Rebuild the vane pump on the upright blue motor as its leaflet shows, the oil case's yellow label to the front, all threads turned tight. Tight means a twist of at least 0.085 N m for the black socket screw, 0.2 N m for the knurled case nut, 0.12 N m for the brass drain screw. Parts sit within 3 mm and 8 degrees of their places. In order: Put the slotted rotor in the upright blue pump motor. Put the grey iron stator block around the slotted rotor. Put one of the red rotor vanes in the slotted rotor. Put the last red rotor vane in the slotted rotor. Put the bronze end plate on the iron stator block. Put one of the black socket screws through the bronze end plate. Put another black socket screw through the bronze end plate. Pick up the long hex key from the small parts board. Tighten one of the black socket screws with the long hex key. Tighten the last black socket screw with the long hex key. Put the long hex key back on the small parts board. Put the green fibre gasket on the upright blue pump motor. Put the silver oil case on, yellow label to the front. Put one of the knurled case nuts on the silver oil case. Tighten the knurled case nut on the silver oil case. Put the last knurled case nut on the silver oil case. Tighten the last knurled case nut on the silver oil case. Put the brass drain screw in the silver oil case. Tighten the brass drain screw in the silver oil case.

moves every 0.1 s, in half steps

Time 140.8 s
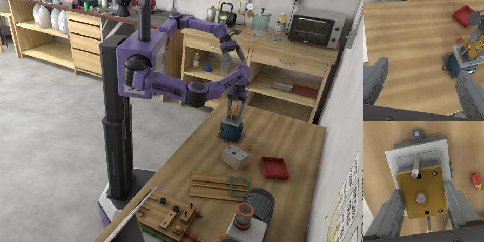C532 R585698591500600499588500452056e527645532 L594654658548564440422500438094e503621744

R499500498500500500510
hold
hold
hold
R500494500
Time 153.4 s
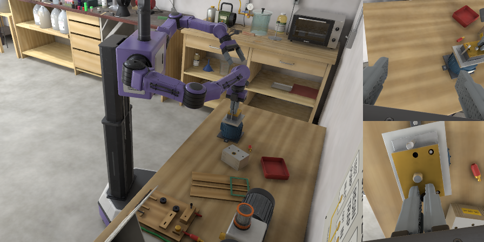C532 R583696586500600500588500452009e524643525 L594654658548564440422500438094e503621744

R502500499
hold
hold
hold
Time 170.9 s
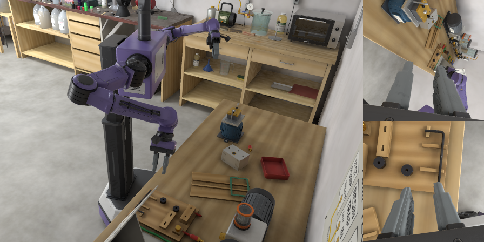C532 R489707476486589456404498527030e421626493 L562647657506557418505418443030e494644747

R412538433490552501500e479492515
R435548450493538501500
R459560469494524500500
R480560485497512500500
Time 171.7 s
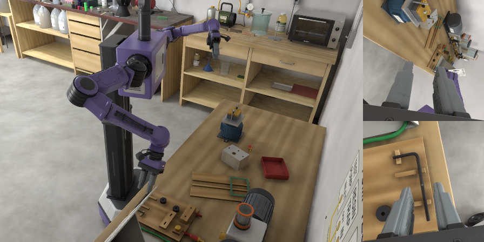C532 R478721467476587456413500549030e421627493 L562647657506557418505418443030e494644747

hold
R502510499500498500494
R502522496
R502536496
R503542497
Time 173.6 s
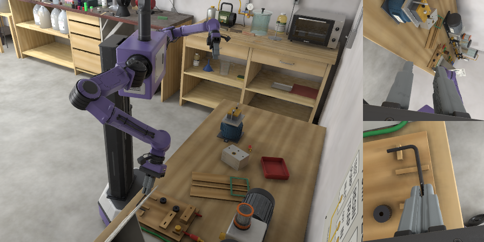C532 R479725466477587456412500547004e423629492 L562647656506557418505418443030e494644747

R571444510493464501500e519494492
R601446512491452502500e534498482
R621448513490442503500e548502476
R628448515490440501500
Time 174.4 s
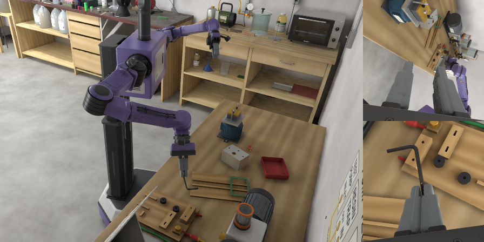C532 R517706472509581442401501487004e436631486 L562647657506557418504418443030e494644747

R627452545489440496500
R625454552491442495500
R623454559492444494500
R619456564492444494500
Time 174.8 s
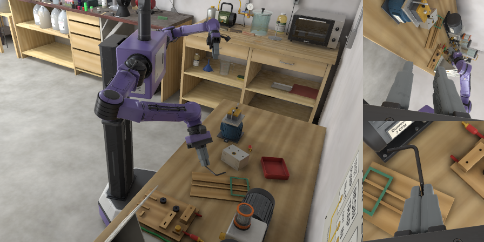C532 R538698481530577444412501453004e446634483 L562647657506557418505418443030e494644747

R616458573492442494500
R612460578494442492500
R608460585494442492500
R603460591494442490500
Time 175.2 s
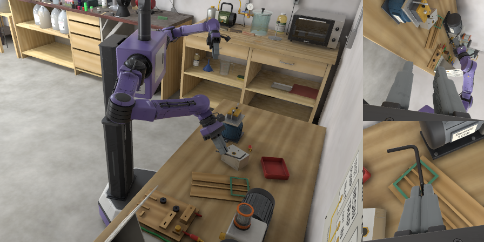C532 R561690496553573457436501423004e456636482 L562647657506557418505418443030e494644747

R598462598494442490500e555514503
R595464603497442490500
R587466610498442491500
R581466615498440488500
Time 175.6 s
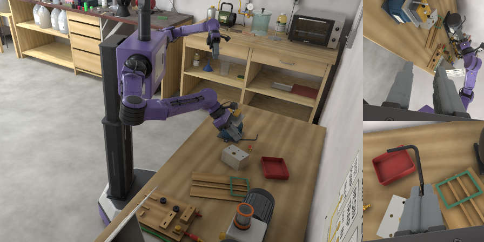C532 R577684514568569476466501406004e467638483 L562647657506557418505418443030e494644747

R570468621498440488500
R563470628499440490500
R555470631501440489500
R548472635501440489500e555512516
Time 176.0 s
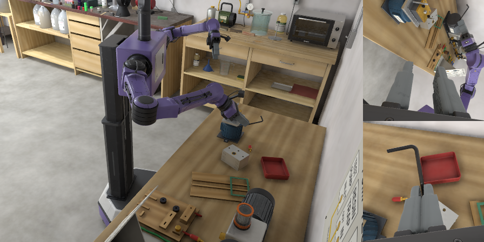C532 R588678536577564502502501400004e477639485 L562647657506557418505418443030e494644747

R536476637503438487500e552514519
R526478640504438489500e549514518
R515478642505436491500e553508523
R505478642505436491500e551508523
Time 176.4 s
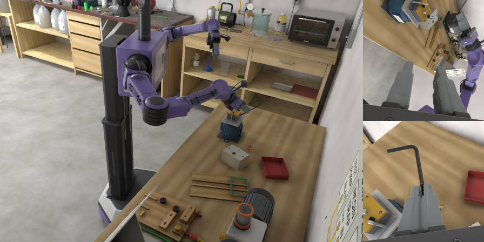C532 R593674560574559531538501408004e487641488 L562647657506557418504418443030e494644747

R496480632505440491500
R488484617506448492500
R485488594506456495500
R483492579506462495500
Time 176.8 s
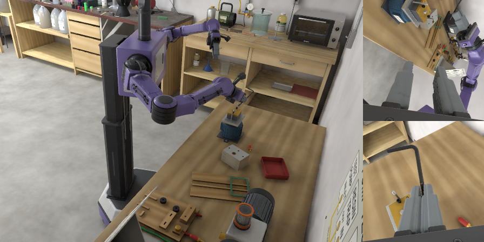C532 R591671580564555554565501424004e494642492 L562647657506557418505418443030e494644747

R474492584506458495500
R463492602508450494500
R449488619509438495500
R436488627510430494500e548532541
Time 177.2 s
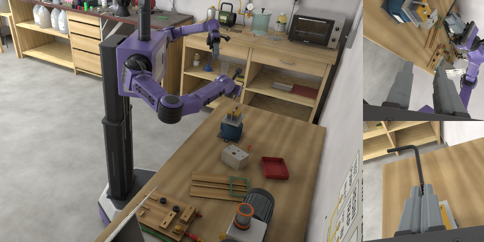C532 R585670598545551573585501447004e500643496 L562647657506557418505418443030e494644747

R425486626512426495500e548544548
R417486619512426495500 L500502497
R416488605512430495500 L500510484
R420490588512436495500 L500522469
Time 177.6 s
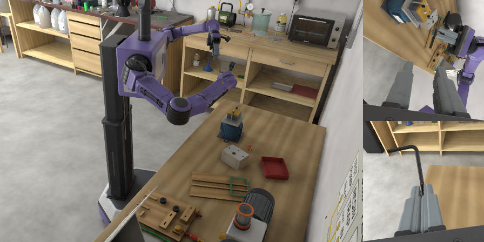C532 R571668618511544589599500488004e509650505 L562648656506557418504418443030e494643747

R438492566509450498500 L503538445
R455494546507464499500 L506552427
R475496523 L507558418501498502500
R489500509 L506558420
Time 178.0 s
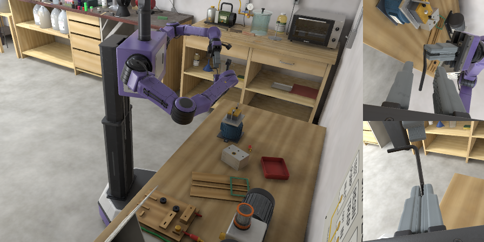C532 R564667625493541591600500508004e514653511 L563657643506558418505418443030e499636747

L505552428
L503546435
L503538448
L503528461
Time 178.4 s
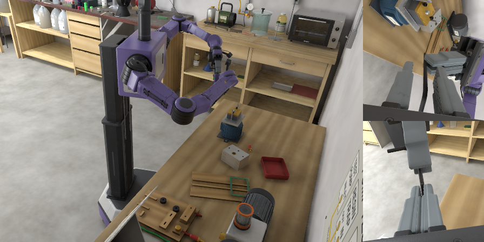C532 R564667625493541591600500508004e514653512 L564664633506558419506418442030e508625743

L502516477
L501506489499500498470
hold
hold
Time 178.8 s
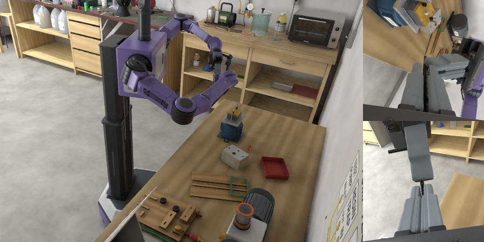C532 R564667625493541591600500508004e514653512 L564666630506557418505418443009e510622741

hold
hold
L500500500
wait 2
R498500501500500500525
hold
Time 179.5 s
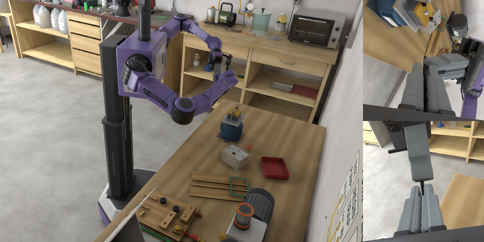C532 R564667626493541591600500508019e514653512 L564666630506557418505418443009e510622742

hold
hold
R501494489
R502486472
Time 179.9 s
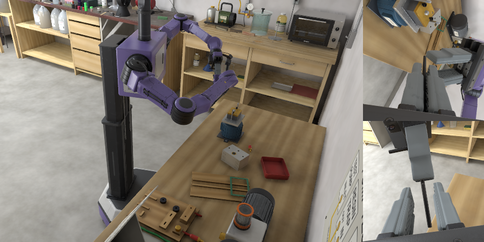C532 R564667625493541591600500508029e513653511 L564666631506557418505418443009e510622742

R504476449
R506468427
R508468410 L504500492506492500500
R512472399500502500500 L512502477514478504500
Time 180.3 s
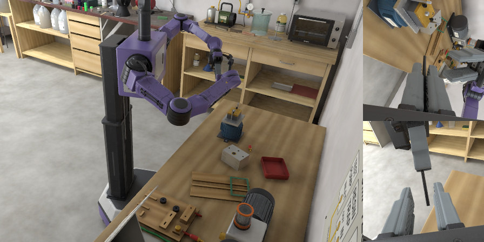C532 R565662612493541591600499508029e509651506 L564666630508559419507419442009e510622741

R512484406503504500500 L523504459525462508500
R514494423 L532504445532446513500
R511502441503504500500 L537502438538436515500e549312359
R514506442503506500500 L542498428544424521500e547320320
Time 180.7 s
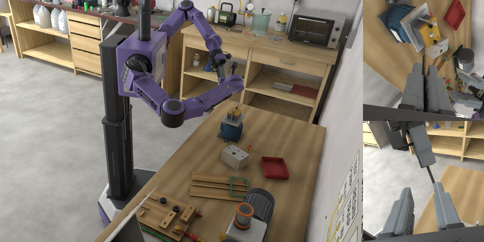C532 R567661599496540592600499505029e503650500 L570667621525574438532433433009e518600728

R516512429503508500500 L545492417547412528500e543348281
R519516416504510502500 L548486405546402537500
R521518410506510500500 L543484396543396545500
R520516415506510500500 L536494391535398551500
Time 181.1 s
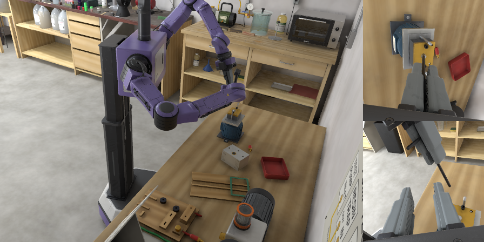C532 R570663585501537593600500499029e497650495 L578665605530593479580463452009e526579690

R518514425504510499500 L526506392526400556500
R519514424503510500500 L521518404518412553500
R522518408504512502500 L517520421510428543500
R526522394506512500500 L511522444504450530500
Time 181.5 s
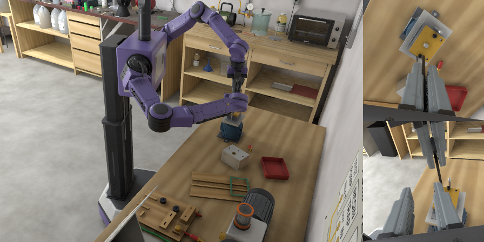C532 R574666570507534594600500492029e491650492 L582668589505600500600495497009e534588658

R525520393506512500500 L506526466501472517500
R521518410504510499500 L501522486
R514512433504508499500 L502514499
R509506461
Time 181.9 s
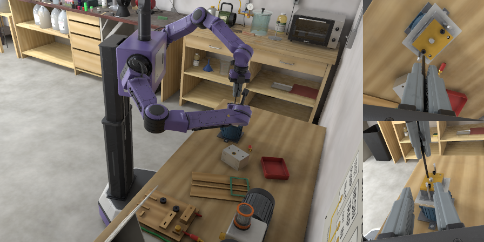C532 R577669555513531594599500486029e487650490 L582671586500600500600500505009e536594652

hold
R502500496
L500500500500498500500
hold
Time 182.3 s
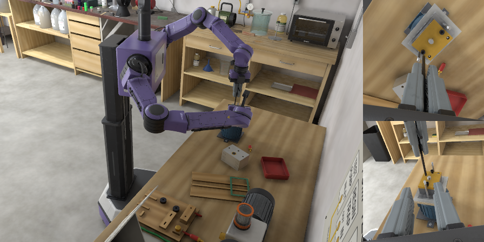C532 R578669553513531594599500486029e487650490 L582671586500600500600500506009e536594652

hold
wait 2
R500500500 L500504500500492500500
L499510498500486500500
L499518498500486500500
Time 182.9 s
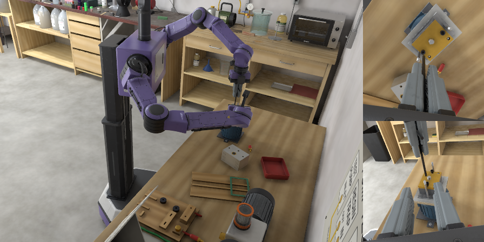C532 R578669553513531594599500486029e487650490 L582672586500600500600500510009e536594652

L497522500
L498522501
L498520501
L500514500
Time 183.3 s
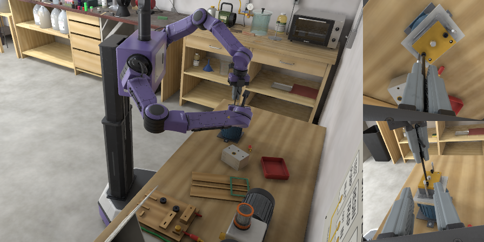C532 R578669553513531594599500486029e487650490 L582675586500600500599500513009e537595652

L500512500
L500510500
L500510500
hold
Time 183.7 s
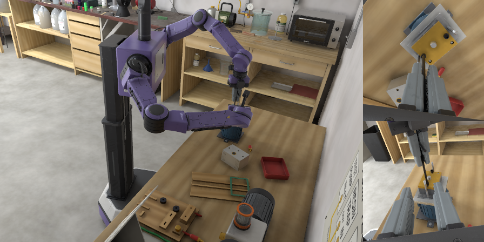C532 R578669553513531594599500486029e487650490 L582678586500600500599500513009e538596652

hold
hold
hold
L500500500500530500500
L503500500500564500500
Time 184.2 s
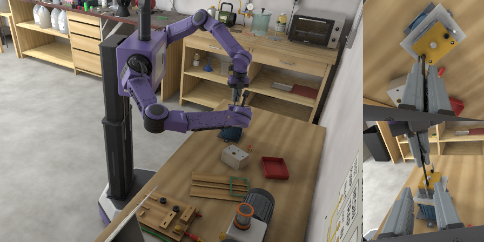C532 R578669553513531594599500486029e487650490 L582678586500600500599500513009e538596652

L502500499500602500500e508510506
L502500499500622500500
L500500497500634500500
L500500497498638501500
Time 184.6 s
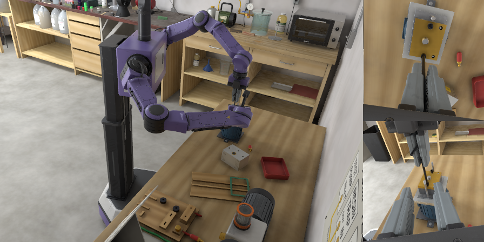C532 R578669553513531594599500486029e487650490 L582678585500600501584500446009e539598653

L500500497498640501500
L500500500498640501500e509510508
L500500500500640500500
L500500500500640500500
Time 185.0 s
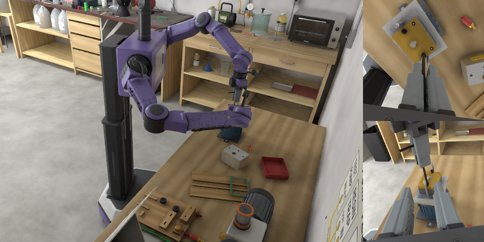C532 R578669553513531594599500486029e487650490 L582678585500600500515500401008e541601655

L500500500500640500500
L500500500500640500500
L500500500498640501500
L498500501498640501500e505506506
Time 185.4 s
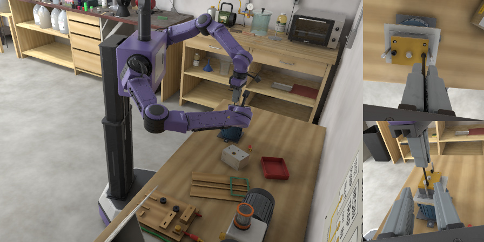C532 R578669553513531594599500486029e487650490 L582678585500600501436500423008e543603656

L498500501498640501500
L498500501500640500500
L500500500500640500500
L500500500500642500500
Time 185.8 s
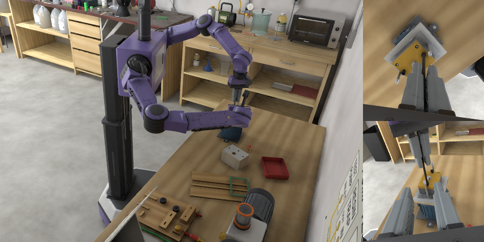C532 R578669553513531594599500486029e487650490 L582678585500600500400500496008e544604657

L500500500498642501500
L500500500498640501500
L500500500500640500500e503504503
L500500500500640500500
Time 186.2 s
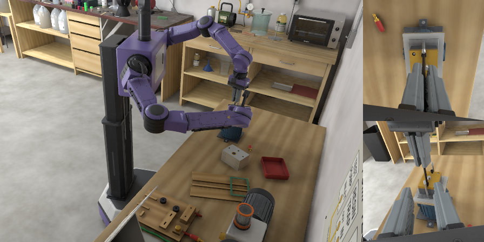C532 R578669553513531594599500486029e487650490 L582678585500600500424500565008e545606658

L500500500500640500500
L498500501501638502500
L498500501501624502500
L498498501500602500500
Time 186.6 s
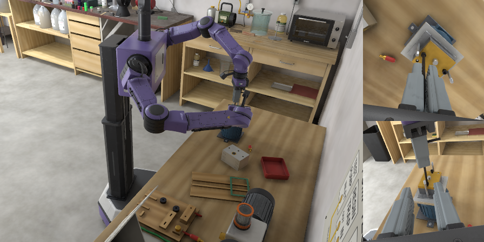C532 R578669553513531594599500486029e487650490 L582678585500600500506500600008e545607658

L500494500500554500500
L500486500500506500500
L500478500500456500500
L497474500500424500500e490480498
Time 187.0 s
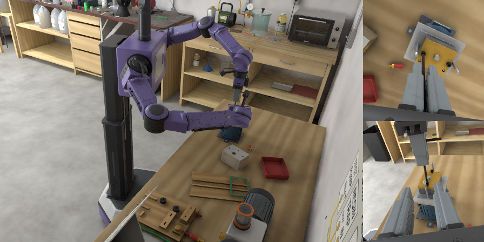C532 R578669553513531594599500486029e487650490 L582677585500600500521500598008e545606659

L497474500500394500500
L500474500500376500500
L500472500500364500500
L502474499500360500500
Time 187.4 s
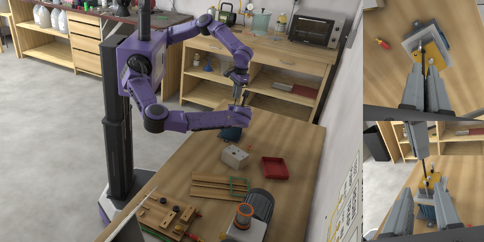C532 R578669553513531594599500486029e487650490 L582672585500600500454500589008e544603658

L502480499500360500500
L500490500502360499500e491486492
L501498502502360499500e489486493
L501500502500358497500
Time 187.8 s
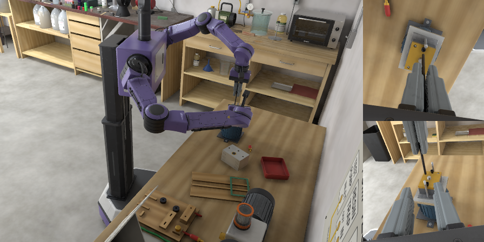C532 R578669553513531594599500486029e487650490 L582670585500600501403499524008e542601657

L501500502499358498500
L498500501500358500500
L500500503500360500500
L500500500500360500500
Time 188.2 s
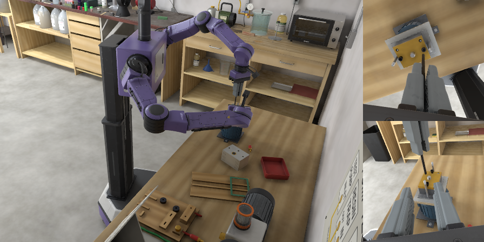C532 R578669553513531594599500486029e487650490 L582670585500600500418500443008e541600656

L500498500502360499500e491488492
L500500500502358499500
L500498503502358499500
L500500503500358500500e488488492
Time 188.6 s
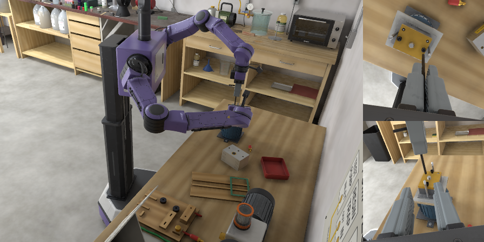C532 R578669553513531594599500486029e487650490 L583670585500600501488501401008e540598655

L500498503500358500500
L498500501500358500500
L497500500502358499500
L498500501502360499500
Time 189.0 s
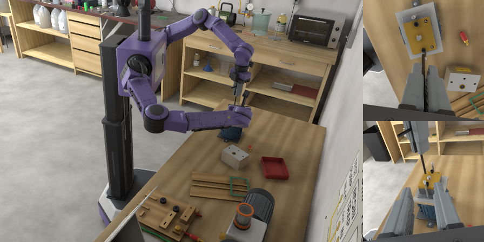C532 R578669553513531594599500486029e487650490 L582670585500600500567500426008e538596654

L497502500500360500500e486486486
L500504500500362500500
L500506500500374500500
L500506500500396500500
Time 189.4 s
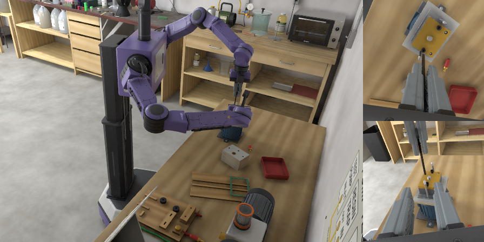C532 R578669553513531594599500486029e487650490 L582671585500600500600500499008e536594651

L498504501500434500500
L500500500499468498500
hold
hold
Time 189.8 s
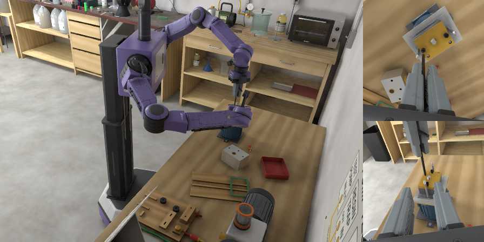C532 R578669553513531594599500486029e487650490 L582671585500600500596500528008e535593651

L498500501
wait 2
L500508500500498500500
L500516500
L500522500
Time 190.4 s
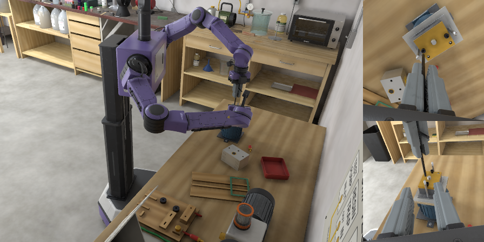C532 R577669553513531594599500486029e487650490 L582672585500600500596500529008e535593651

L500524500500498500500
L500522500
L500520500
L500516500
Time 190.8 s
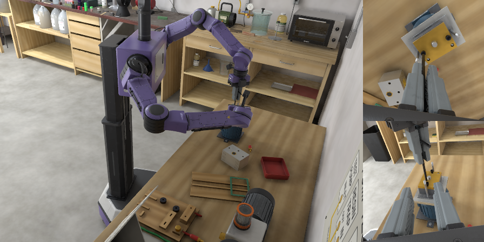C532 R578669553513531594599500486029e487650490 L582676585500600500595500530008e536595650

L500512500
L498510501
L498508501
L498506501
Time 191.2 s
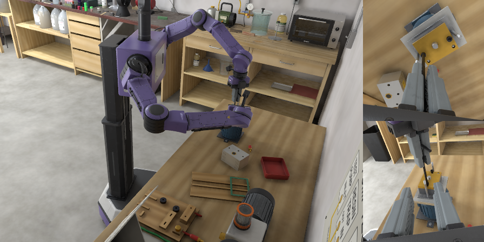C532 R578669553513531594599500486029e487650490 L582678585500600500595500530008e537596650

hold
hold
L500500500
hold
L500500500500506500500
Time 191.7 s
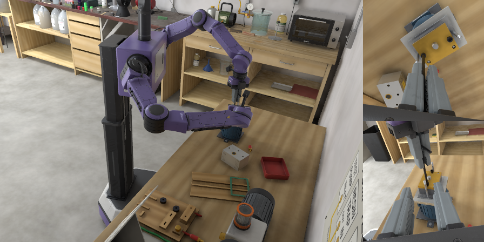C532 R578669553513531594599500486029e487650490 L582679585500600500595500530008e537596650

L500500500500532500500
L500500500500564500500
L500500500500600500500
L500500500500624500500e511510509
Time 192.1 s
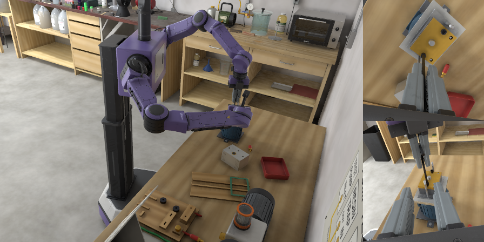C532 R578669553513531594599500486029e487650490 L582679585500600500599500489008e538597651

L500500500500638500500
L500500500500644500500
L500500500500644500500
L500500500500644500500
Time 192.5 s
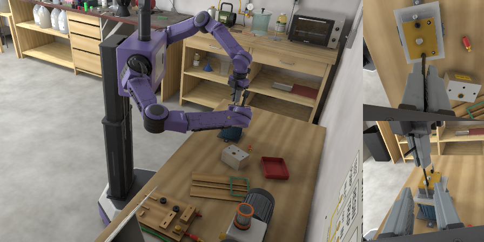C532 R578669553513531594599500486029e487650490 L582679585500600500557500418008e540599653

L500500500500644500500
L498500501500644500500e509508508
L498500501500646500500
L498500501500646500500
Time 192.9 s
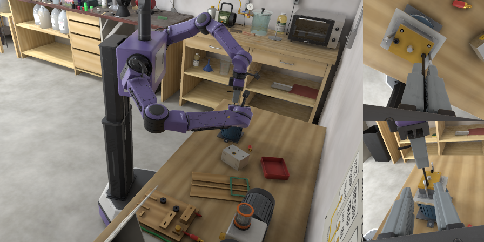C532 R578669553513531594599500486029e487650490 L582679585501600500474500404008e542601655

L500500500500646503500
L500500500500644503500
L500500500500644503500e505510503
L500500500500644500500
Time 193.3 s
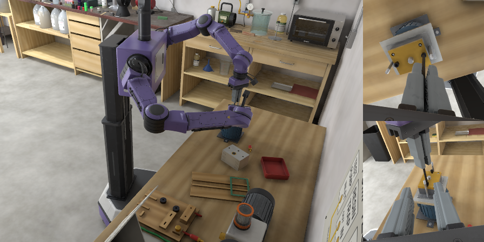C532 R578669553513531594599500486029e487650490 L582679585499600500409500458008e543603656

L500500500500644500500
L500500500500644500500
L500500500498644501500
L498500501498646501500
